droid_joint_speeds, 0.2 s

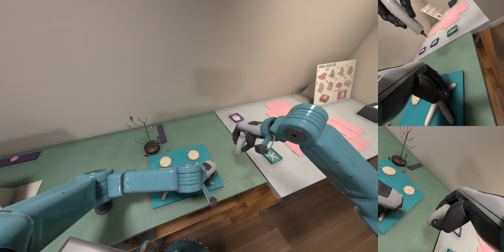R joints 54 36 -43 123 46 -90 30, 477 -125 190, 1 0 -100, 87 49 1, 21, tips 16 28 124, 21 64 126, 4 63 124. L joints 44 19 -75 114 9 -79 54, 401 -24 30, 4 -2 -100, -89 45 -4, 7, tips 15 -34 125, 22 -56 125, 4 -57 125. Torso joints 292. Base. Head 10 44. Camera 155 14 571, 71 13 -70, 18 -98 0

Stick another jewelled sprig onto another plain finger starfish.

[0.00, 0.00, 0.00, -0.01, 0.00, 0.00, 0.00, 0.95, 0.000, 0.000, 0.000, 0.000, 0.000, 0.000, 0.000, 0.000, 0.000, 0.02, -0.01, 0.03, 0.02, 0.03, -0.04, -0.02, 0.95, 0.000, 0.000, 0.000, 0.000, 0.000, 0.000, 0.000, 0.000, 0.000, 0.000, 0.000, 0.000, 0.00, 0.00, 0.00]
